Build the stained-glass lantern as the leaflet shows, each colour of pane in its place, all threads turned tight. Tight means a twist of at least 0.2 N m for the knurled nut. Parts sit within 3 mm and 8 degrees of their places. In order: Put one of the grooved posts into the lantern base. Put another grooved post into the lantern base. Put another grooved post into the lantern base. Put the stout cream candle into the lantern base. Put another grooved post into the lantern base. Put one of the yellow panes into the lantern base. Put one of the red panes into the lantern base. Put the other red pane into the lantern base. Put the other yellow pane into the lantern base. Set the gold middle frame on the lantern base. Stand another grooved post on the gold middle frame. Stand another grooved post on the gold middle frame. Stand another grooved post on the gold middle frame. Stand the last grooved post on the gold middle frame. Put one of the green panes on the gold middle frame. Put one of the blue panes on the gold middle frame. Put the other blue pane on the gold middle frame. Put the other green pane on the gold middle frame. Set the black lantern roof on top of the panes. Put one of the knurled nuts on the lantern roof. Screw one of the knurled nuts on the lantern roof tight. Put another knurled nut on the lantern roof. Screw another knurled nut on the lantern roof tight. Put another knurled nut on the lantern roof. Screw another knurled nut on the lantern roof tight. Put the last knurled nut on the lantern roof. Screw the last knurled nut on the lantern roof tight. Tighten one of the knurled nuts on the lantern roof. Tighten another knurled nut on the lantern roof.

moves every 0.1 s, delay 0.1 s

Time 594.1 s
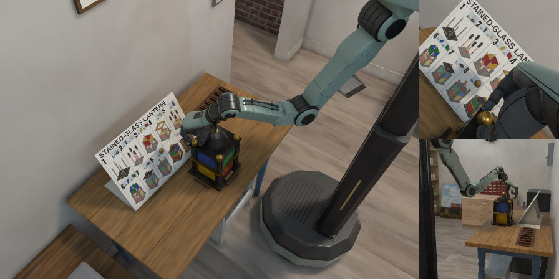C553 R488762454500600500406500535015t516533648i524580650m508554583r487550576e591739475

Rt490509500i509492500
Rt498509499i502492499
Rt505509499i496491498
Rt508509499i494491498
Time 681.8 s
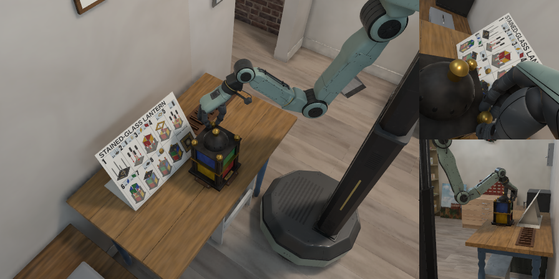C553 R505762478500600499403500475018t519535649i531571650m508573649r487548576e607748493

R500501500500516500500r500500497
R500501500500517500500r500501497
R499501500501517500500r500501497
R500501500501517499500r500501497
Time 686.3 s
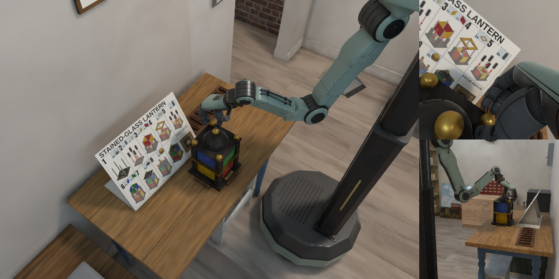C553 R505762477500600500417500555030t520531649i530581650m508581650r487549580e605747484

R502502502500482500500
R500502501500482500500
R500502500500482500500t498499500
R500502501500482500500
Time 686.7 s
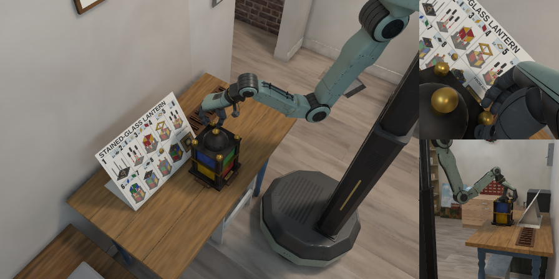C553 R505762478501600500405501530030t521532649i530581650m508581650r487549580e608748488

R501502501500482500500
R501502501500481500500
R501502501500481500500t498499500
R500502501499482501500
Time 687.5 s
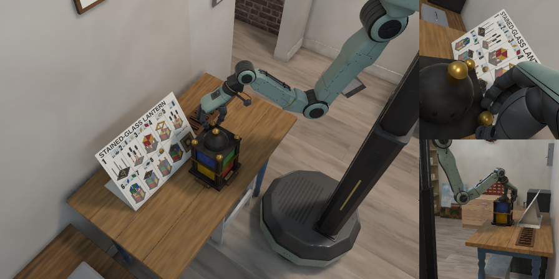C553 R505762478500600500402500479031t518531649i530580650m508581650r487549580e608748492

R501501500500500500500t502503500m500498500
Rt502506500i500496500m500495500
R500501501m500495500
Rt500505500m500495500
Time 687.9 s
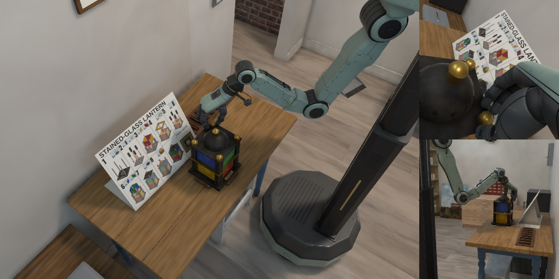C553 R505762478500600499402500479027t519534649i530580650m508579650r487549580e608748493

Ri500496500m500494499
Rt500506499m500493499
Rt500506499i500496500m500498499
Rt500502499i500496500m500498499
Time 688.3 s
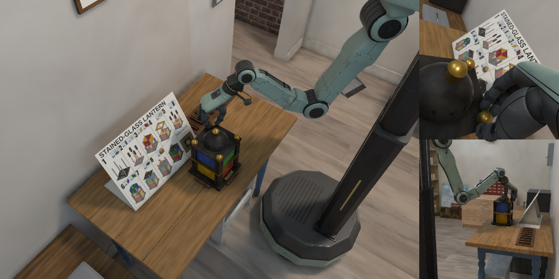C553 R505762479500600500402500479022t519535649i530575650m508576651r487549580e608748493

Ri500495500
Ri500494500
Ri500494500
Rt500503499i500493499
Ri500491499
Ri499490499
Rt500503500i499490499
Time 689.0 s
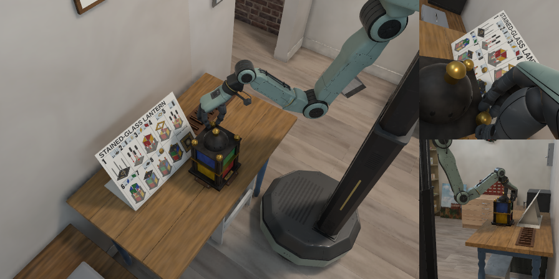C553 R505762479499600499402499479022t519532649i532572651m508575650r487549580e608748493

Rt501514497i497490496m500494498r500500499
Rt503525494i496485494m499489496r500500496
Rt504533489i495480491m499486494
R501503500500501499500r500500496
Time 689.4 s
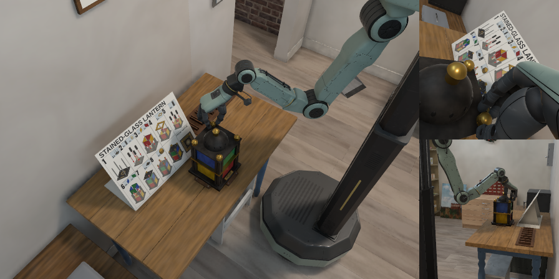C553 R505762478499600499402499479019t518534649i532571652m508573649r487549578e608748493

R501503500500506499500r500500497
R501503501500512499500r500500497
R501503501501515499500r500501497
R501503501501515499500i495481493r500501497
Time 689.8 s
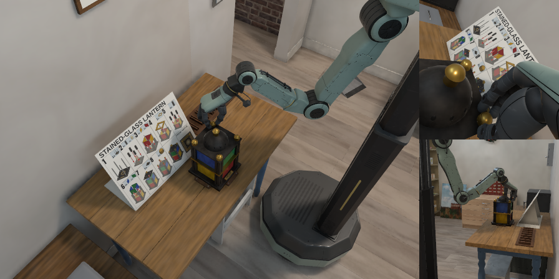C553 R505762478500600499401500488018t516534649i533570651m508573649r487549573e609749492

R501503502500515499500r500501497
R501503503500516499500r500501497
R501503503501516499500
R501502502500516500500r500501498
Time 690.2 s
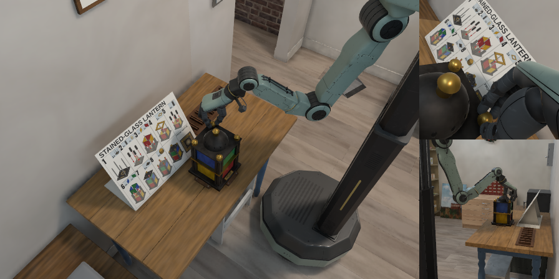C553 R505762478500600499401500511008t514541647i532565650m508571649r487550569e609749490

R501502502500516499500i496485494r500501499
R501502501501516499500m499488495
R501502501500516499500
R501503501500515499500t512525493
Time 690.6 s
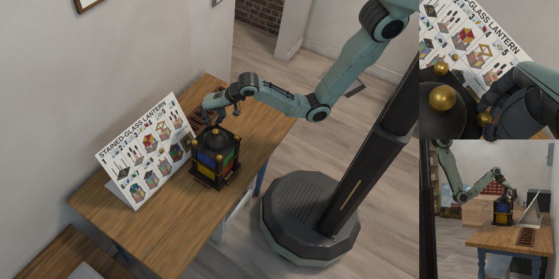C553 R506762479499600500406500534013t509539647i534569651m508572650r487551568e608748488

R501503501500515499500t514528491i494481493m500485494
R501503501500515499500
R501502501500510499500
hold
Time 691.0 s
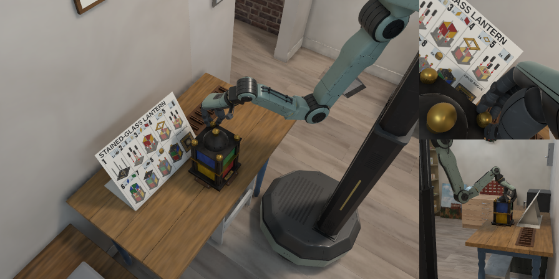C553 R505762479499600499416500554011t506539646i534567651m508572650r487551568e606747485

Rt516528492
hold
R500500500500500500500
hold
hold
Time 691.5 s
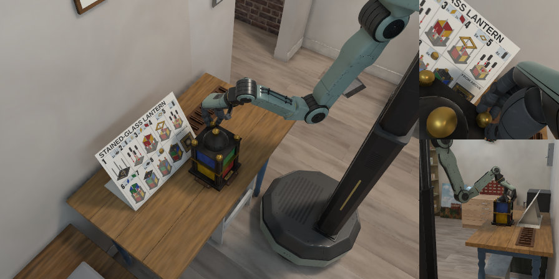C553 R505762479499600499417500556011t506540647i534568651m508572650r487551568e606747485

hold
Ri494483493
Rt515521494i495487495m499489495r500500501
Rt514506499i498499498m500499498r500498506
Rt514494502i498507499m500507500r500498509
Rt514491502i498511499m501509500r500500508
Rt509492502i498510499r500499506
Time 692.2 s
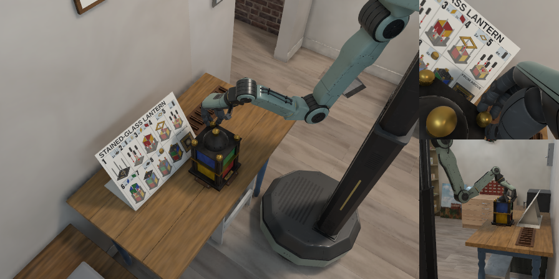C553 R506762479499600499417500556014t509539647i533571651m508573649r487549574e606747485

Rt504496500i498508499
Rt501499500i499503500
hold
Ri500499500
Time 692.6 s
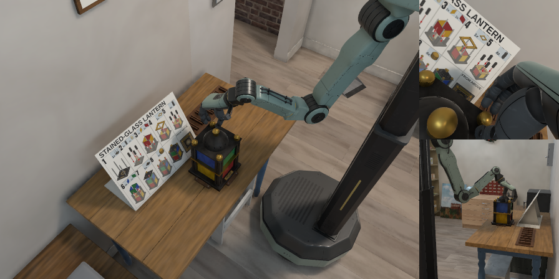C553 R505762479499600499417500557031t520531649i531582650m508581650r487548579e606747485

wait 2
R501497501500501499500t500497500i500503500m500503500
R501492502500502499500t500495500i500505500m500505500
R497483508500504500500
R494476516500505500500
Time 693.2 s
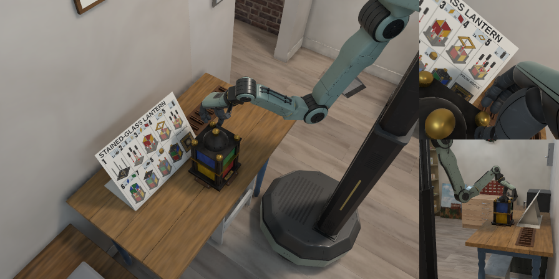C553 R506760479500600499418501558036t520529649i530584650m508584650r487548579e604747485

R489474526500506499500
R485476536501507499500
R483477540501507500500
R484477540500507500500
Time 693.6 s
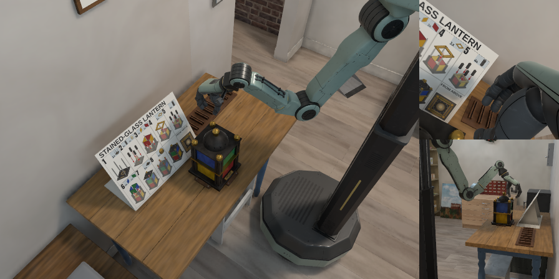C553 R501750490501600499424501565040t520526649i530586650m508586650r487548579e595743486

R485477538500506500500
R486478535501506500500
R488482529501506500500
R491486523501504500500
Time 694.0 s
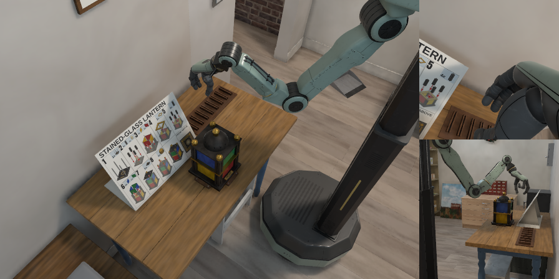C553 R494740507501600499431501572040t520526649i530586650m508586650r487548579e584737491

R494491515500502501500
R496494509500502501500
hold
hold
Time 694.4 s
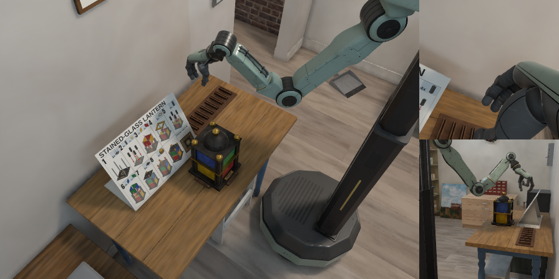C553 R491735515500600499434501575040t520526649i530586650m508586650r487548579e579734494

hold
B498500500
B491500500
B481500500
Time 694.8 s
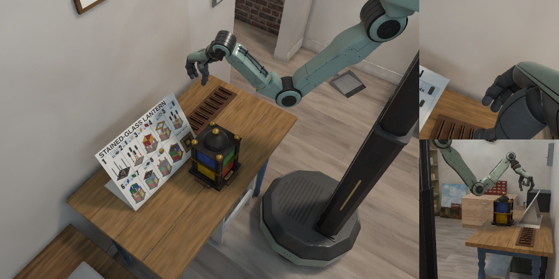C553 R491735515500600499435501576040t520526649i530586650m508586650r487548579e579734494

B471500500
B463500499
B456500499
B450500499
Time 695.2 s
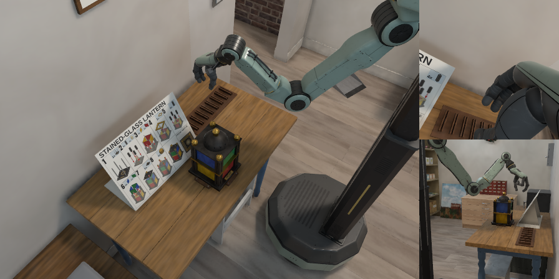C553 R501735508500600499435501576040t520526649i530586650m508586650r487548579e589734487

B445500500
B442500500
B441500500
B442500500
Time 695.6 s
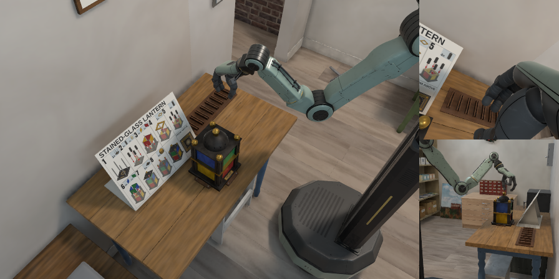C553 R520735494500600499435501576040t520526649i530586650m508586650r487548579e609734474

B445500500
B449500500
B454500500
B461500500
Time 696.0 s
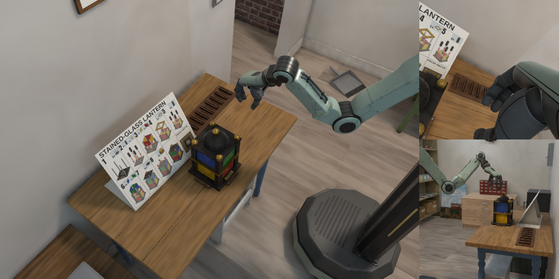C553 R541735480500600500435500576040t520526649i530586650m508586650r487548579e629734460

B469500500
B478500500
B488500500
hold
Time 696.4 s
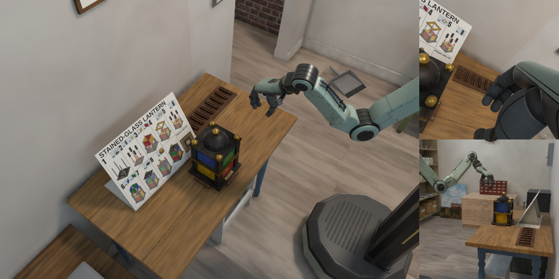C553 R554735472500600500435500576040t520526649i530586650m508586650r487548579e641734452

hold
hold
hold
hold
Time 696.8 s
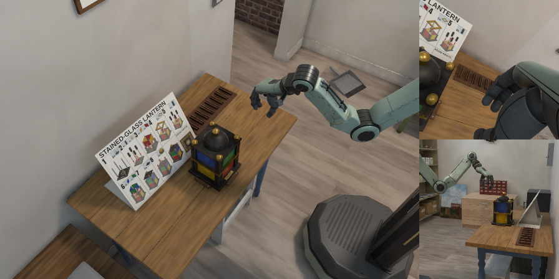C553 R553735472500600499435501576040t520526649i530586650m508586650r487548579e642734452

R497503498t500504500i500498500m500497500
R490509496t500505500i500496500m500495500
R481516492i500496500
R473522487t500503500i500499500m500499500
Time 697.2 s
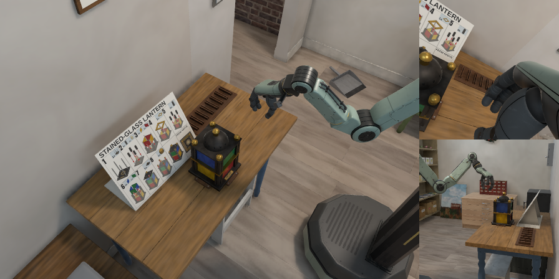C553 R552737471500600499435501576035t520529649i530584650m508583650r487548579e642733451

R468527484t501510498i500496499m500496498r500500498
R466529483t500499500i500501500m500499500r500500501
R469526485t500504499i500498500m500497499r500500499
R475521489t499496501i500500501m500502501r500500501
